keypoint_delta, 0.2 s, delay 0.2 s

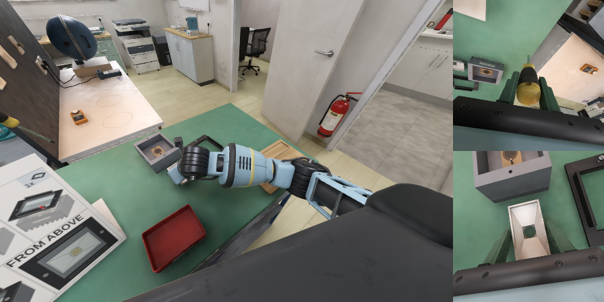R -171 470 331, -44 80 41, 69 1 72, 63. L -555 181 302, 0 94 33, -83 -18 53, 33. Base. Head -18 47. Camera 499, 0 73 69, 100 0 0

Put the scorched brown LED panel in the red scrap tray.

R486445513501499500501499501 L500500500527506482473493517 B500500500 E501500
